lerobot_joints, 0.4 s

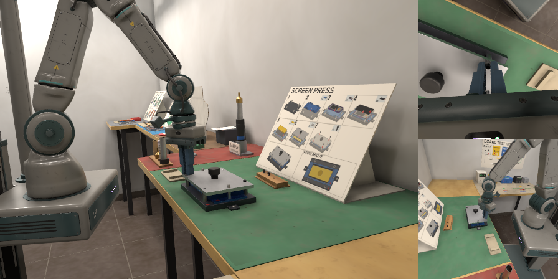R joints -20 13 -18 134 7 32 -48, 406 23 59, 2 0 -100, -71 70 -1, 7. Torso joints 444. Base. Camera 430 -882 283, 4 99 -16, 100 -5 -6
{"j1.pos": -20.2, "j2.pos": 13.1, "j3.pos": -17.6, "j4.pos": 134.3, "j5.pos": 6.9, "j6.pos": 32.4, "j7.pos": -48.4, "grip.pos": 6, "t1.pos": 444.2, "forward.pos": 0.0, "left.pos": 0.0, "turn_left.pos": 0.0}

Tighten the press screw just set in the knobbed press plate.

{"j1.pos": -31.6, "j2.pos": 14.4, "j3.pos": -30.3, "j4.pos": 134.4, "j5.pos": 13.2, "j6.pos": 33.6, "j7.pos": -0.4, "grip.pos": 0, "t1.pos": 444.0, "forward.pos": 0.0, "left.pos": 0.0, "turn_left.pos": -0.1}
